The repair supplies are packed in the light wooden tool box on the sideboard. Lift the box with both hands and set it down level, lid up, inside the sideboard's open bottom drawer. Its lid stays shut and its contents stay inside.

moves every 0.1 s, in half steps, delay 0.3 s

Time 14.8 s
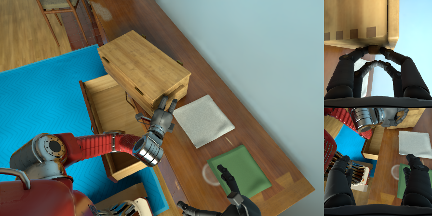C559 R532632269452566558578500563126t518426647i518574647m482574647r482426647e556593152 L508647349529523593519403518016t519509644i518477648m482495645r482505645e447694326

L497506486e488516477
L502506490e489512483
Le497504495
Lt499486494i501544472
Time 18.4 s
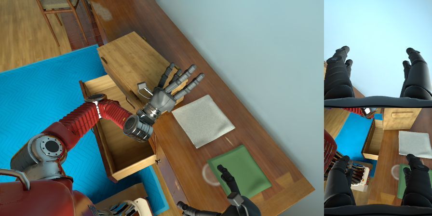C559 R532632268452566558578500563126t518426647i518574647m482574647r482426647e556593152 L519605355563458566534438429126t518574647i518426647m482426647r482574647e429671358

L470488568497506506500
L478492543496504505500
L483494532e454382502
L488496524497502504500e469348496
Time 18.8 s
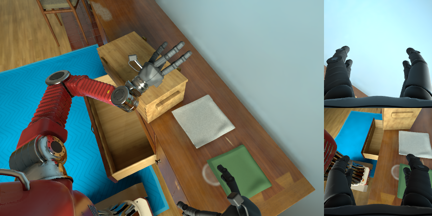C559 R532632269452566558578500563126t518426647i518574647m482574647r482426647e556593152 L511601374570462560532441426126t518574646i518426647m482426646r482574647e398646368

L486494525e481328485
L480494543496502505500e482332466
L470492563492504506500e470362452
L456490580489504508500e458398446
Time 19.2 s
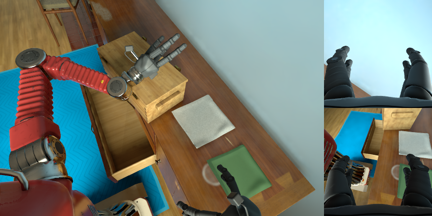C559 R532632269452566558577500563126t518426647i518574647m482574647r482426647e555593152 L509601381573465559531440426126t518574646i518426647m482426646r482574647e387619368

L449496588484504508500e454430447
L448498593483504511500
L445500597480504513500
L440502593476504515500
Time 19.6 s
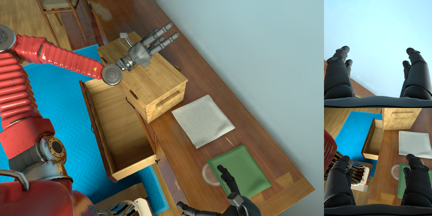C559 R532632268452566558577500563126t518426647i518574647m482574647r482426647e556593152 L502600394576472559532437429126t518574646i518426647m482426646r482574647e381590359

L436506593472502515500
L434508589470500516500
L434510585469498519500
L435512578467498520500
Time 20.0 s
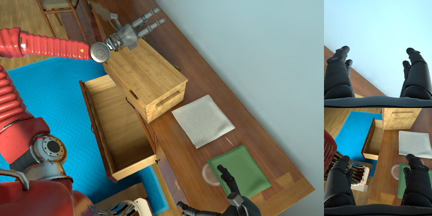C559 R532632268452566558577500563126t518426647i518574647m482574647r482426647e556593152 L490602414580488559536430438126t518574646i518426647m482426646r482574647e373582350

L440514566467496520500
R496498509 L444516557467496520500
R493500522 L447516549467494520500
R488500538 L449516541466492520500
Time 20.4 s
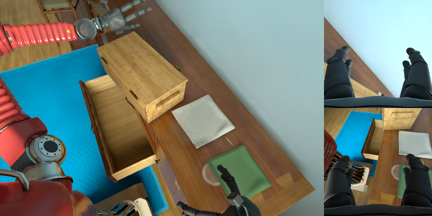C559 R532632268452566558578500563126t518426647i518574647m482574647r482426647e556593152 L477605431579512560545423455126t518574646i518426647m482426646r482574647e367583346

R484500551 L451518535466492520500
R481502567e509484563 L455518526467492520500
R477504580 L456520523467490520500
R474502588 L460518519468488521500
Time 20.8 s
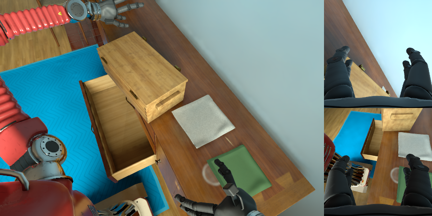C559 R531632274452566558577500563126t518426647i518574647m482574647r482426647e557593156 L466610441573537557558422476126t518574646i518426647m482426646r482574647e369579345

R474504588 L465520514470488520500
R473504591 L465520512470488520500
R474504588e499512584 L466522509469488519500
R474502588e495514589 L468522503467488520500
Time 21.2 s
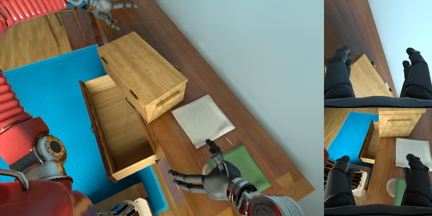C559 R526633291452566558577500563126t518426647i518574647m482574647r482426647e558590172 L457615445563559551569428499126t518574646i518426647m482426646r482574647e376572346

R474504588503502501500e489510583 L471522502468488521500
R473502589e481502585 L472520499470486520500
R473506587e476504587 L473524496470486520500
R474502588 L477524494470486520500
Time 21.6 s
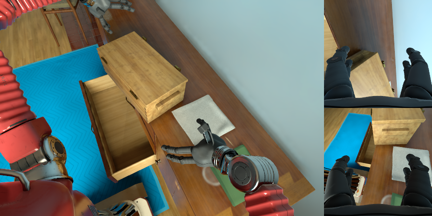C559 R521635310452566558577501563126t518426647i518574647m482574647r482426647e558592191 L450621446549577540578440520126t518574646i518426647m482426646r482574647e385568348

R476504587 L478526493470486520500
R477502580502500499500 L480524492470486520500
R478502570 L481524490470486520500
R482500559e469508557 L483526489470486520500
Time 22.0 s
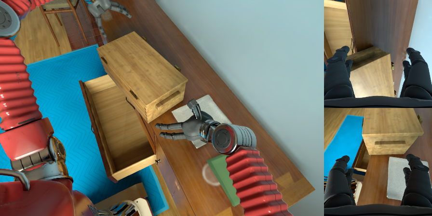C559 R515636328452566558578501563126t518426647i518574647m482574647r482426647e553593210 L445627445534591526582459540126t518574646i518426647m482426646r482574647e396567352

R483500550 L484526486470486520500
R488500538 L486524487474486519500
R492500527 L489520488478488514500
R494498514 L490514489483492511500
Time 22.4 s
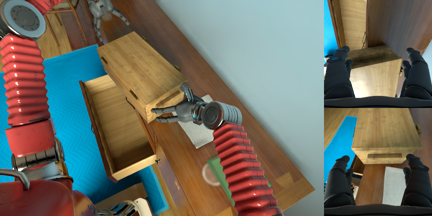C559 R511637342452565558577500563126t518426647i518574647m482574647r482426647e546596225 L440633443518598508581481555126t518574646i518426647m482426646r482574647e407571358

L492508493489494508500
L495504496494496506500
L498500496
hold
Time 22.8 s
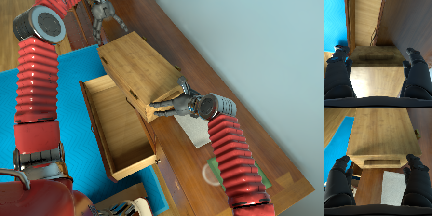C559 R509638348452565559577500563126t518426647i518574647m482574647r482426647e542598231 L438637440508599494578497562126t518574646i518426647m482426646r482574647e416577363

hold
Rt500496498i500505498m500499499r500501499
Rt500484491i500515492m500496500r500504500
Rt500481489m500484505r500516505
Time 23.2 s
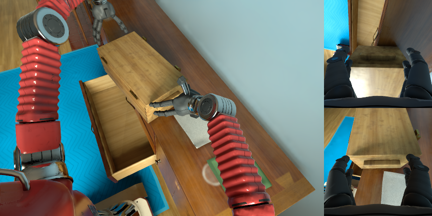C559 R510637347452565559578500563126t518426647i518574647m482574647r482426647e542598231 L438638440507599492577500564126t518574646i518426647m482426646r482574647e418579364

Ri500515492m500484504r500516504
Rt500492495i500511494m500484504r500516504
Ri500508495m500488502r500512502
Ri500504497m500490501r500510501
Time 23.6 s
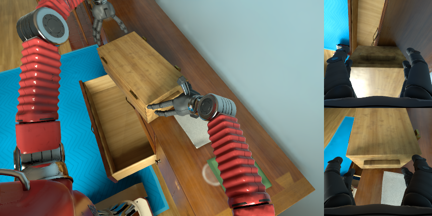C559 R510637347452565559578500563126t518410638i518586640m482566649r482434649e542598231 L438638440507599492577500564126t518574646i518426647m482426646r482574647e418579364

Rt500499499m500492500r500508500
hold
Rm500495499r500505499
Rm500495499r500505499
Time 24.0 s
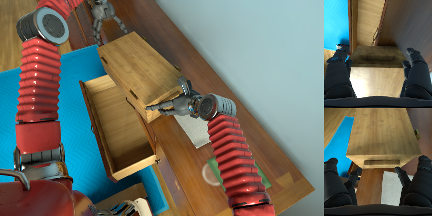C559 R510637347452565559578500563126t518405635i518596635m482550651r482450651e542598231 L438638440507599492577500564126t518574646i518426647m482426646r482574647e418579364

Rm500495499r500505499
Rm500495499r500505499e503510501
Rm500495499r500505499e507526501
Rm500495498r500505498e510540502
Rm500496498r500504498e509544504
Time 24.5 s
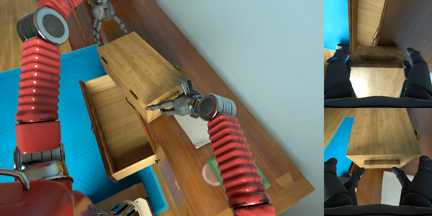C559 R510637347452565559578500563126t518405634i518596634m482543650r482457650e542598231 L438638440507599492577500564126t518574646i518426647m482426646r482574647e418579364

Rt500501501m500496498r500504498e506542503
Rm500496498r500504498e505546504
Re502550508
Rt500499500e499550512
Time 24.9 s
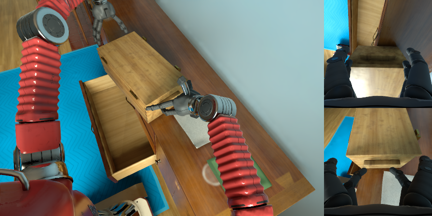C559 R510637347452565559578500563126t518405634i518596634m482537648r482463648e544604231 L438638440507599492577500564126t518574646i518426647m482426646r482574647e417579364

Re498540508
Rt500499499
Rt500498499
hold
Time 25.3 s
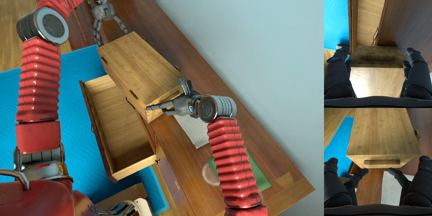C559 R510638347452565559578500563126t518405635i518596634m482533647r482467647e544614232 L438638440507599492577500564126t518574646i518426647m482426646r482574647e418579364

Rt500499499
Rt500499499
R498496501t500500499 L499500498499500498500
R497500506t500501500 L499508498496500497500
